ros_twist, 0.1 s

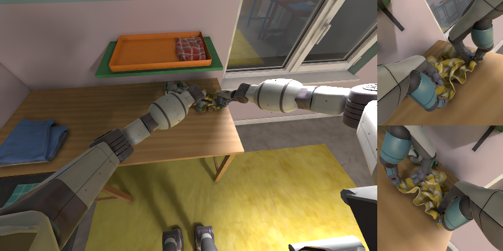R 773 -298 20, 5 2 -100, 95 31 5, 0, tips 21 53 151, 28 70 154, 6 67 153. L 771 -151 33, 4 -2 -100, -95 30 -4, 32, tips 22 -33 153, 30 -84 155, 6 -85 155. Base. Head -6 54. Camera 114 -7 748, 58 -6 -81, -10 -100 0

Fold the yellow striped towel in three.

right_twist: {linear: {x: 0.000, y: 0.000, z: 0.000}, angular: {x: 0.00, y: 0.00, z: 0.00}}
right_gripper: {position: 0.000}
right_thumb: {thumb_x: 0.000, thumb_y: 0.000, thumb_z: 0.000}
right_index: {index_x: 0.000, index_y: 0.000, index_z: 0.000}
right_middle: {middle_x: 0.000, middle_y: 0.000, middle_z: 0.000}
left_twist: {linear: {x: -0.003, y: 0.001, z: -0.003}, angular: {x: 0.04, y: 0.00, z: 0.03}}
left_gripper: {position: 0.025}
left_thumb: {thumb_x: 0.011, thumb_y: -0.049, thumb_z: -0.014}
left_index: {index_x: 0.000, index_y: 0.033, index_z: -0.013}
left_middle: {middle_x: 0.000, middle_y: 0.000, middle_z: 0.000}
cmd_vel: {linear: {x: 0.000, y: 0.000}, angular: {z: 0.00}}
head: {pan: 0.00, tilt: 0.00}
